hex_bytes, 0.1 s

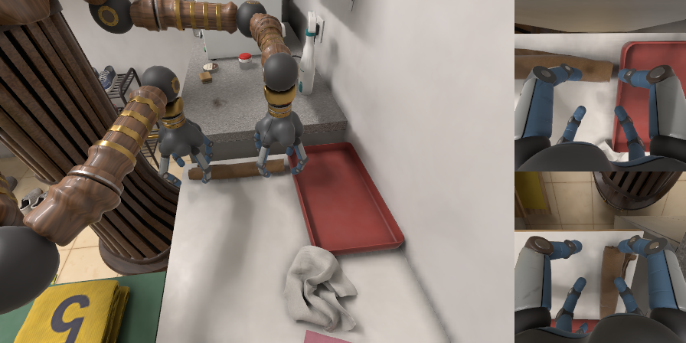R -232 538 509, 1 100 -2, 64 1 77, 95, tips 0 -58 179, 57 0 179, 0 57 179, -58 0 179. L 40 528 525, 0 100 -1, 64 0 77, 96, tips 0 58 179, 58 0 179, 0 -58 179, -57 0 179. Base. Camera 1419, -4 74 68, 100 5 0

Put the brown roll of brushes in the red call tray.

81E7F980580080080082E80080080080080080080080080080080080081980B821800800800827800800800800800800800800800800800800800800800
